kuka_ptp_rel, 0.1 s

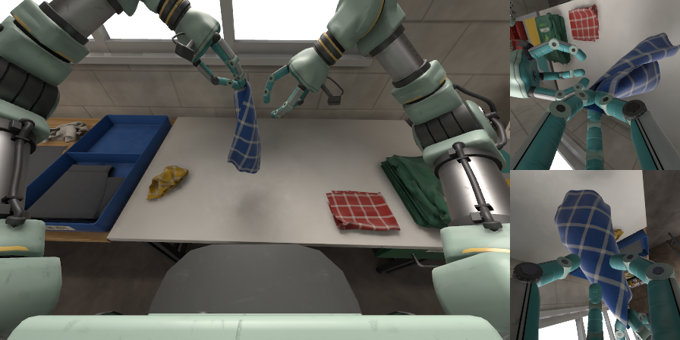R joints 89 30 -55 90 -114 111 92, 535 -55 1195, 7 58 -81, -45 74 49, 42, tips 0 -29 146, 25 15 146, -25 15 147. L joints 106 30 -74 79 152 -98 22, 540 42 1260, 1 -65 -76, -44 68 -59, 0, tips 0 7 148, 6 -2 149, -9 -6 149. Torso joints 397. Base. Head 0 49. Camera 106 1 1429, 66 0 -75, 0 -100 0

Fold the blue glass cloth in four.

R: PTP_REL {A1 -0.67, A2 1.87, A3 0.93, A4 0.39, A5 1.52, A6 -0.75, A7 -4.38}
L: GRIP(34.3)
